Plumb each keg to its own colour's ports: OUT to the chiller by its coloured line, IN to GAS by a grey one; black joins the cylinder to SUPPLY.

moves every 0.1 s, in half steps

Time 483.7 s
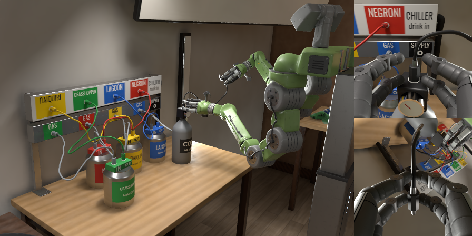C517 R578588735419552473493446416003t518492647i518511647m482514645r482486646e649584683 L519611677422501562562502578025t519520646i518480647m482479647r482521647e595640571

hold
R499490497 L509498489t500504500i500496500m500497500r500503500
R500480496499500497500e496492507 L523496479t500505500i500495500m500496500r500504500
R500466496499502497500e494492513 L541482462m500496500r500504500
R499452494499504497500e493488515 L548464445e511500479
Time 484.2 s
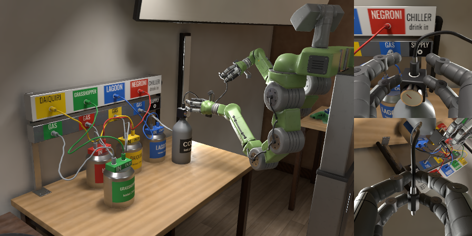C517 R577583736420553474491446417003t518492647i518511648m482514645r482486646e648582684 L525609671422501562562502578034t519525646i518475647m482476647r482524647e597641567

R498440492499504497500e491480514 L534434434e514496466
R498432492499504497500 L512414428503500499500
R497428493500506496500e493464512 L479408425508494491500e502490489
R497432493500508496500 L455418425513488480500
R497428493499508497500 L437426423521484466500
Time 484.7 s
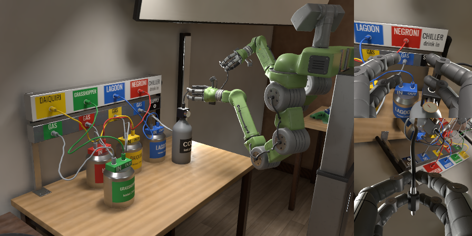C517 R577565735420556478485446417003t518492647i518511648m482514645r482486646e646574687 L521588653419505558558490581035t519525646i518475647m482475647r482525647e597638563

R499430494499508497500 L434436421528480459500
R500436493499508497500 L443442422531480458500
R500444493500506500500e494476510 L458448431531484463500
R501458494500504500500 L474460448521490473500
R501476494500504500500 L487474468515494483500
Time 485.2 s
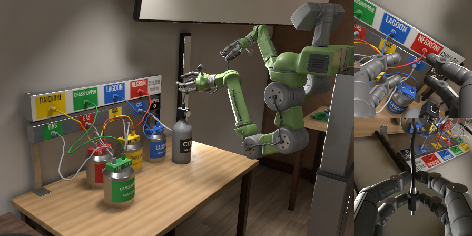C517 R576552734420557482480446419003t518492647i518511648m482514645r482486646e645565688 L510576636416517551540456581035t519525646i518475647m482475647r482525647e589628569

R500490496 L495490485
L498496492
hold
L501498498500500500500
hold
